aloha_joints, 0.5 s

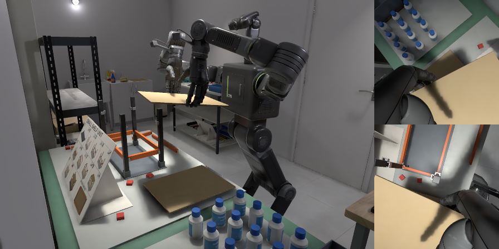R joints 101 24 -67 105 -82 98 5, 408 18 424, 25 77 -59, -2 -60 -80, 96, tips 15 -12 123, 21 107 123, 4 106 125, -13 106 122, -28 104 102. L joints 122 51 -89 108 -71 101 -23, 410 186 431, 21 -61 -77, -1 -78 62, 96, tips 15 12 123, 21 -106 124, 4 -107 125, -13 -107 122, -28 -103 103. Torso joints 389. Base. Camera 754 1055 598, -36 -88 -30, -93 38 0
[2.124, 0.883, -1.562, 1.893, -1.241, 1.765, -0.398, 1.00, 0.015, 0.012, 0.123, 0.021, -0.106, 0.124, 0.004, -0.107, 0.125, -0.013, -0.107, 0.122, -0.028, -0.103, 0.103, 1.757, 0.421, -1.162, 1.832, -1.432, 1.712, 0.086, 1.00, 0.015, -0.012, 0.123, 0.021, 0.107, 0.123, 0.004, 0.106, 0.125, -0.013, 0.106, 0.122, -0.028, 0.104, 0.102, 0.389, 0.000, 0.000, 0.000]

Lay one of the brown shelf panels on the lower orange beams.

[2.120, 0.883, -1.556, 1.898, -1.232, 1.743, -0.385, 0.92, 0.015, 0.013, 0.122, 0.021, -0.105, 0.124, 0.004, -0.091, 0.127, -0.013, -0.097, 0.124, -0.028, -0.104, 0.102, 1.752, 0.415, -1.159, 1.835, -1.437, 1.690, 0.101, 0.93, 0.015, -0.012, 0.123, 0.021, 0.102, 0.124, 0.004, 0.106, 0.125, -0.012, 0.102, 0.123, -0.029, 0.100, 0.104, 0.389, 0.000, -0.001, -0.289]
